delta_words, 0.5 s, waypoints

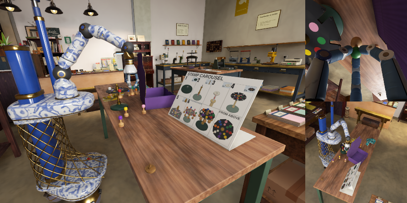R -154 202 955, 0 100 0, 79 0 -61, 16, tips 0 -16 146, 14 7 146, -14 8 146. Base. Camera 1191, -1 32 95, 100 4 0

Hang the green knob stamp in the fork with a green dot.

R left 12 down 6 away 6 tipaway 0 close 14t500508496i489495494m510494494 B500500500
